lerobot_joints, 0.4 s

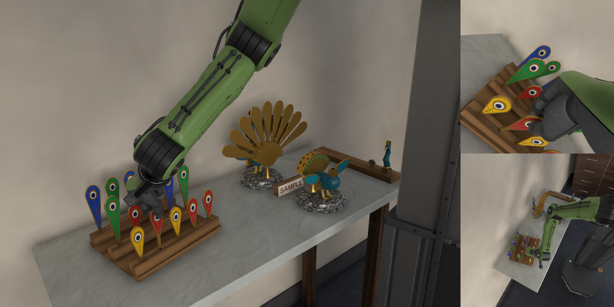R joints -32 43 93 -83 97, 155 -536 917, -34 -10 -94, 5 -99 8, 0, tips 15 39 124, 24 54 125, 6 54 125, -10 37 60. Torso joints 938. Base. Camera 512 86 1317, -64 -67 -37, -71 71 -6
{"j1.pos": -31.8, "j2.pos": 43.4, "j3.pos": 93.0, "j4.pos": -83.5, "j5.pos": 97.3, "grip.pos": 0, "thumb_x.pos": 14.9, "thumb_y.pos": 39.1, "thumb_z.pos": 124.0, "index_x.pos": 23.7, "index_y.pos": 53.8, "index_z.pos": 125.5, "middle_x.pos": 6.3, "middle_y.pos": 53.9, "middle_z.pos": 125.4, "ring_x.pos": -9.9, "ring_y.pos": 37.2, "ring_z.pos": 60.0, "t1.pos": 937.9, "forward.pos": 0.0, "left.pos": 0.0, "turn_left.pos": 0.0}

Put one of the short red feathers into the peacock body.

{"j1.pos": -35.3, "j2.pos": 41.9, "j3.pos": 97.2, "j4.pos": -88.4, "j5.pos": 96.7, "grip.pos": 0, "thumb_x.pos": 16.0, "thumb_y.pos": 48.3, "thumb_z.pos": 120.9, "index_x.pos": 22.5, "index_y.pos": 48.4, "index_z.pos": 123.6, "middle_x.pos": 5.4, "middle_y.pos": 49.2, "middle_z.pos": 123.1, "ring_x.pos": -9.9, "ring_y.pos": 37.1, "ring_z.pos": 60.0, "t1.pos": 938.0, "forward.pos": -0.1, "left.pos": 0.0, "turn_left.pos": 0.0}
